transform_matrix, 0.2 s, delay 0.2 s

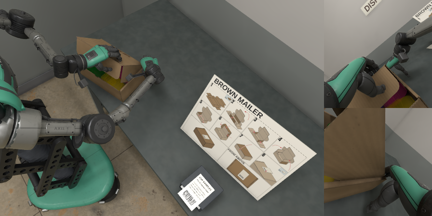R 578 -58 876, 8 20 -98, 39 89 21, 96, tips 15 -12 123, 20 96 126, 4 106 125, -13 107 121, -28 105 102. L 441 -36 1019, 53 2 -85, -85 0 -53, 42, tips 16 -18 124, 21 -76 125, 4 -75 125, -12 -76 122, -27 -78 109. Base. Camera 198 -655 1794, 31 38 -87, 79 -61 2
right matrix: -0.916 0.393 0.081 0.578 0.401 0.894 0.199 -0.058 0.006 0.215 -0.977 0.876; gripper: 0.096; thumb: 0.015 -0.012 0.123; index: 0.020 0.096 0.126; middle: 0.004 0.106 0.125; ring: -0.013 0.107 0.121; little: -0.028 0.105 0.102
left matrix: 0.006 -0.846 0.532 0.441 -1.000 0.003 0.016 -0.036 -0.015 -0.532 -0.846 1.019; gripper: 0.042; thumb: 0.016 -0.018 0.124; index: 0.021 -0.076 0.125; middle: 0.004 -0.075 0.125; ring: -0.012 -0.076 0.122; little: -0.027 -0.078 0.109
base: 0.000 0.000 0.000

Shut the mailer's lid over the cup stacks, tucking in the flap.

right matrix: -0.918 0.388 0.081 0.577 0.396 0.897 0.196 -0.060 0.003 0.212 -0.977 0.874; thumb: 0.015 -0.013 0.123; index: 0.021 0.093 0.127; ring: -0.013 0.106 0.121; little: -0.028 0.105 0.103
left matrix: 0.112 -0.832 0.543 0.442 -0.994 -0.084 0.077 -0.035 -0.018 -0.548 -0.836 1.016; thumb: 0.015 -0.018 0.124; index: 0.021 -0.075 0.125
